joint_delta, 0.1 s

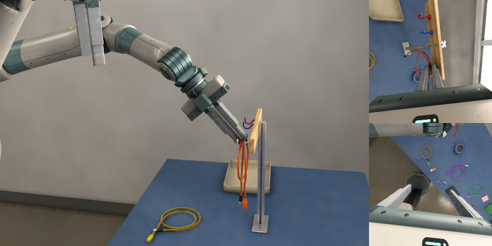R joints 153 47 -108 118 -40 98 -112, 373 -239 566, 0 0 -100, 0 -100 0, 128. L joints 104 -14 -106 65 -101 48 -40, 719 -316 315, 50 -41 -76, 59 -48 65, 9. Torso joints 787. Camera 205 -1125 714, 38 86 -35, 91 -42 -5

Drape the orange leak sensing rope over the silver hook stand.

L501500501500502501499511
